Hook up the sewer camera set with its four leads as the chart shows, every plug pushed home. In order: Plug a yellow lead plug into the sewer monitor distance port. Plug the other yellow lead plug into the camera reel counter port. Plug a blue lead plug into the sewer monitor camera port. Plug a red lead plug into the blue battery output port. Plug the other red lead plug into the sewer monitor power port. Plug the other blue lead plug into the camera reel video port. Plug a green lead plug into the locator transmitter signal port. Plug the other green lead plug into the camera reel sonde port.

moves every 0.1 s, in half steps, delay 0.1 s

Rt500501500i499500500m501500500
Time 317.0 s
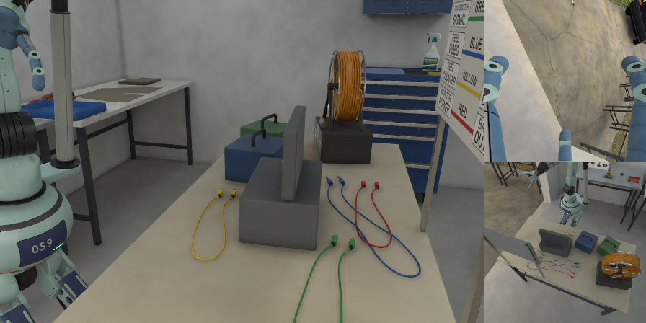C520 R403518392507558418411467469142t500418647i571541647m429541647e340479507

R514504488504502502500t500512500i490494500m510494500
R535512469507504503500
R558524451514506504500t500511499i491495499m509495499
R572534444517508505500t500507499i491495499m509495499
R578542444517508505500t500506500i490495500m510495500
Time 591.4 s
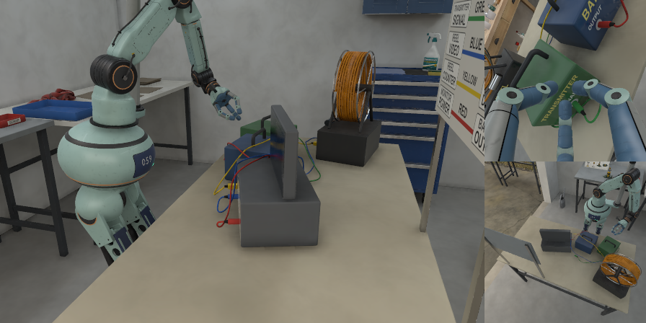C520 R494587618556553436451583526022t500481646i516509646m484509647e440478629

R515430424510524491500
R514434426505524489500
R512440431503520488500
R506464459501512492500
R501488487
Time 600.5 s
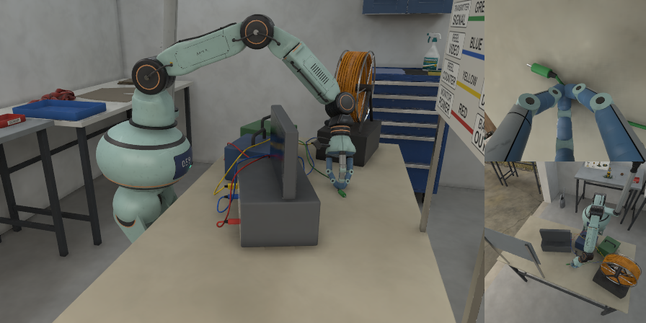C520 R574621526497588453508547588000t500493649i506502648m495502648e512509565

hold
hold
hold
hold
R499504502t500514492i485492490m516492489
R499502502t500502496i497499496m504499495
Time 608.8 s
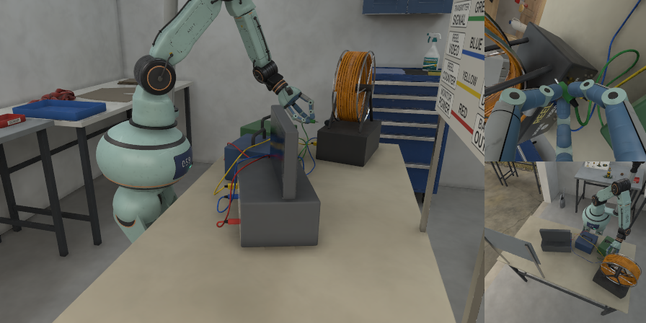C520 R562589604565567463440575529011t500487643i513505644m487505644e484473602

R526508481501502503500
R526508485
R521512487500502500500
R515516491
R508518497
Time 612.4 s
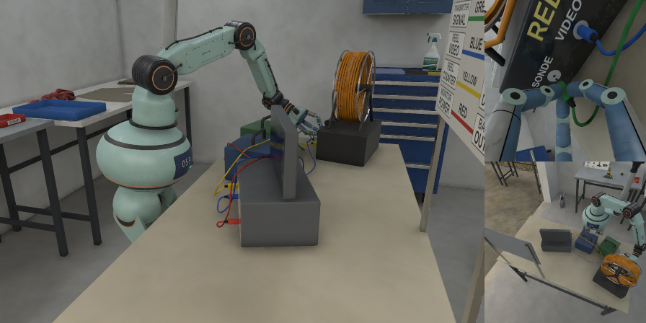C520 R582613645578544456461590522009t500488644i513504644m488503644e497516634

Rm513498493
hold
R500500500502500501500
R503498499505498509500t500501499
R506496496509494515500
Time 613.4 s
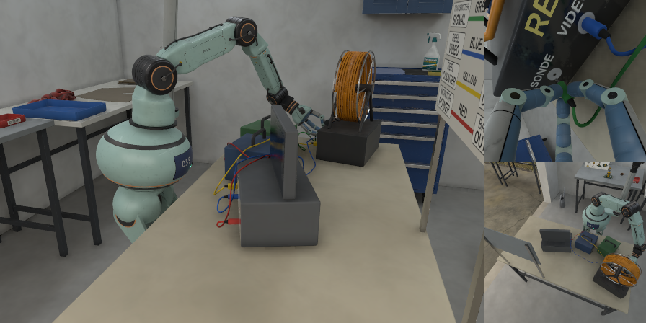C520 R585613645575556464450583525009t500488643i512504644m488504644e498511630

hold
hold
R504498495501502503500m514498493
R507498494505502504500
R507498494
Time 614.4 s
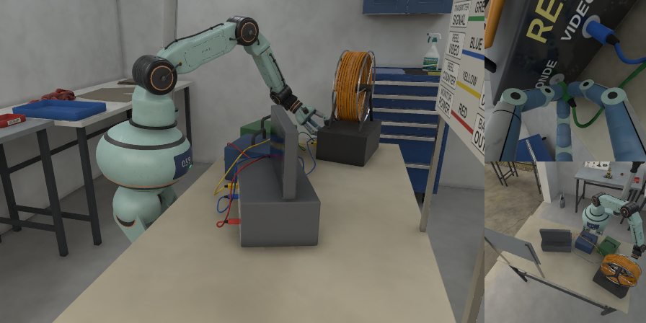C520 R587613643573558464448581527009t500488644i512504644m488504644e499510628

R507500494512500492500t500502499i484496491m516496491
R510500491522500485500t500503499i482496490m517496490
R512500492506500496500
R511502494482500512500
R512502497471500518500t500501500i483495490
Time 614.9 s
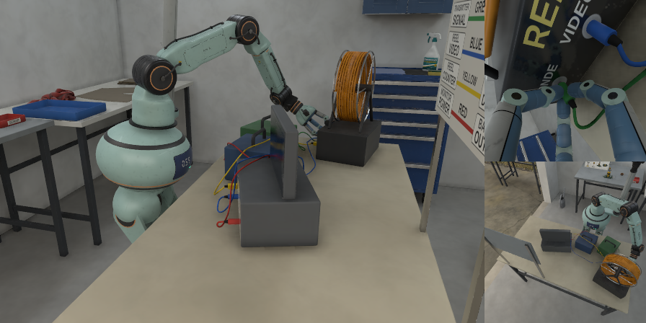C520 R589613642575558467451581531008t500490643i512505644m488505643e499509626

R512502497471502516500
R509500495495502502500
R508502492517500490500
R506502492517500490500
R505502493506500496500
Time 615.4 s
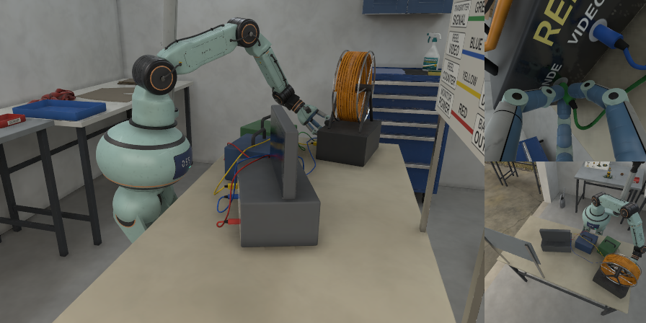C520 R589613642572558464448581527008t500490643i512506643m488505643e500512628

hold
Rm518495490
R507502494t500502499i479492487m522493487
R510502491t500505497i476490484m525491483
R513502490i476490483
R515502489m525491483
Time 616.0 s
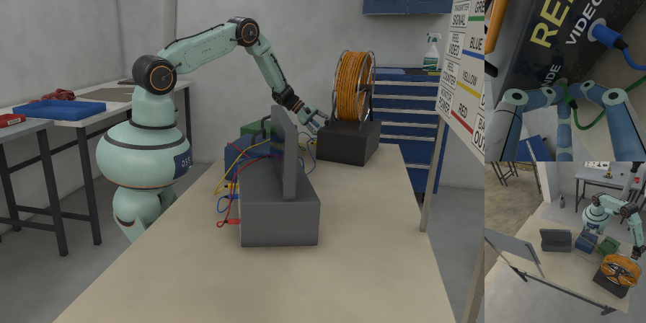C520 R589613642573558464448581527007t500491642i512506643m488505643e500511627

R518502488i476490484
Rt500504499i477491485m524492485
hold
Rt500510494i480489487m520490487
hold
R509502493t500509494
R506500496
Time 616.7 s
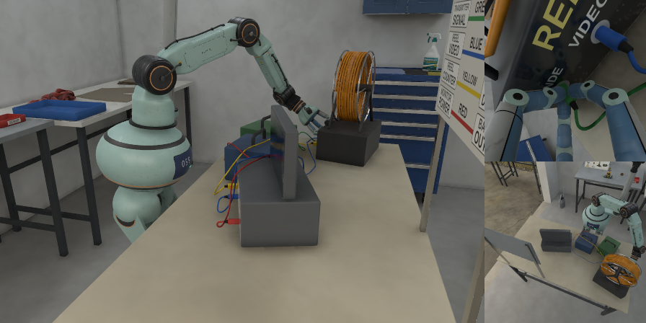C520 R590613641573558464448581527006t500492642i512506643m488505643e500511627

R501500498t500508495
R496500500m521491487
R492500503t500506496i484492491m516493491
Rt500502498i494498497m506498497
R495500502t500499500i501501500m500501500
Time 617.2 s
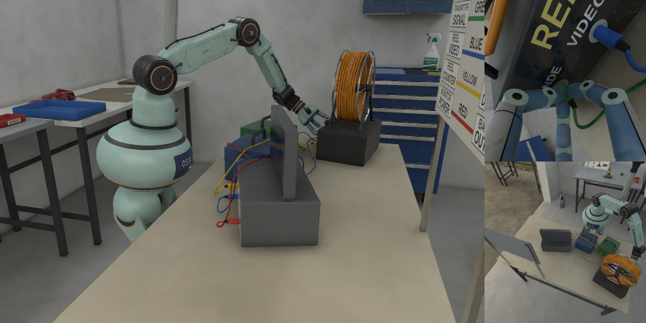C520 R590613642573558464449581527007t500491642i512505644m487504644e500511627

R494500504t500498500i502503500m498502500
R494500504t500498500
R495500502i501502499m499502499
R495500502
R497500503
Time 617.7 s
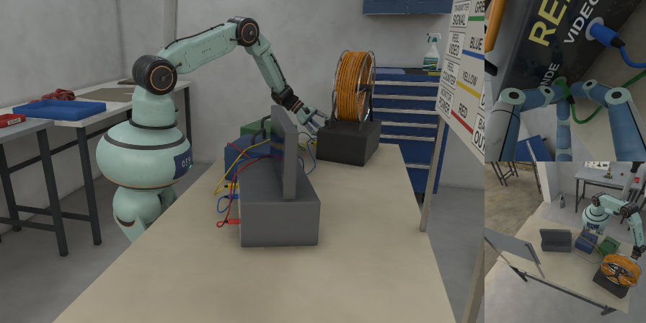C520 R588613643573558464449581527013t500489642i514507643m485506643e499511628

R497500503t500496501i501501501m499501501
Rt500493503i503502502m498503502
Rt500492504i504503503m497504503
Rt500494503m497504502
Rt500496502
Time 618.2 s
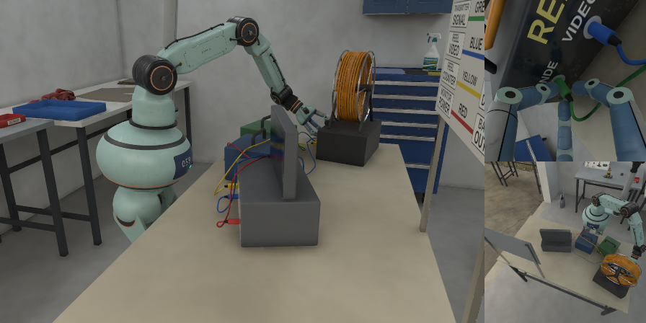C520 R588613643573558464449581527023t500481645i517510645m483509645e499511628

R497496503t500496501i503502501m497502501
R481478509
R462454518
R450436525501500503500t500499500
R448424526502500505500
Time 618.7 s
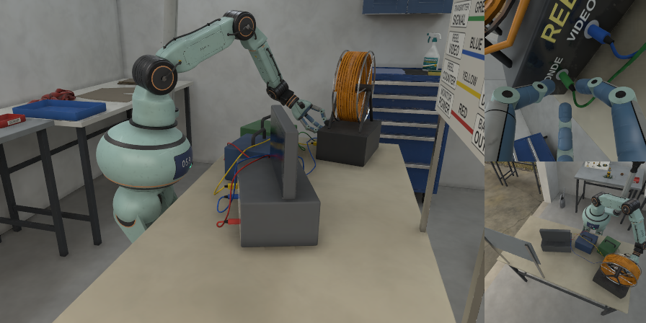C520 R582606646573558464449581527030t500477647i521512647m480511646e496505628

R446414525504500506500
R449410524
R456414521
R464426519498502499500
R471440516495502496500
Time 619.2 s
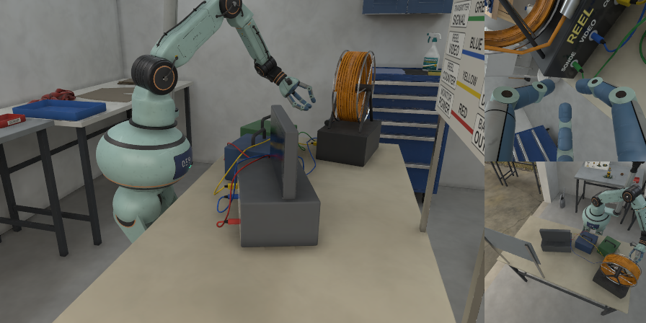C520 R569583652572561466447579529031t500476647i521512647m480512646e484486626

R479452513
R491474507496500498500
R497492501
hold
hold
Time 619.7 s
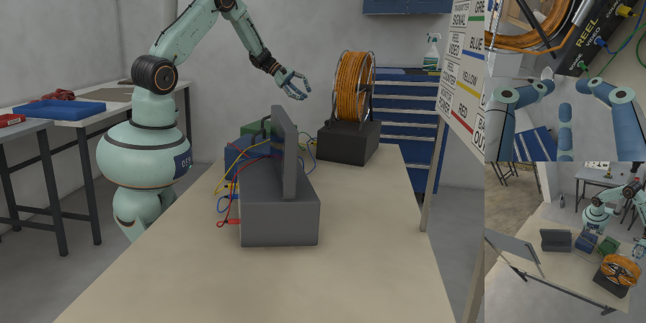C520 R565575654573558464448581527031t500476647i521512647m480512646e478481625

hold
hold
hold
hold
hold
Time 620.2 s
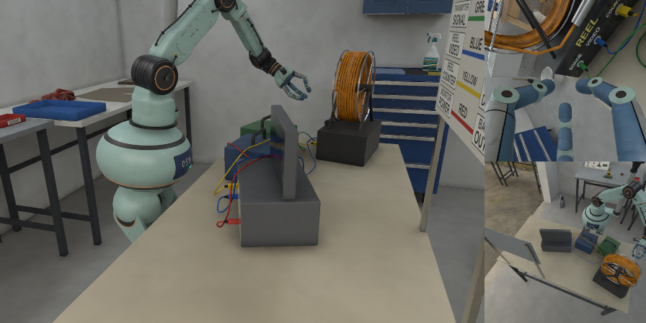C520 R565575654573558464448581527031t500476647i521512647m480512646e478481625

hold
hold
hold
hold
hold
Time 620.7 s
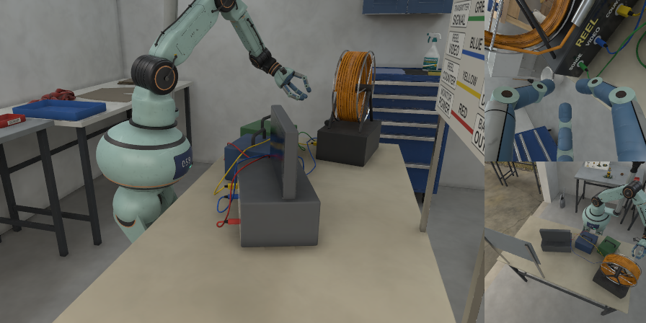C520 R565575654573558464448581527031t500476647i521512647m480512646e478481625

done
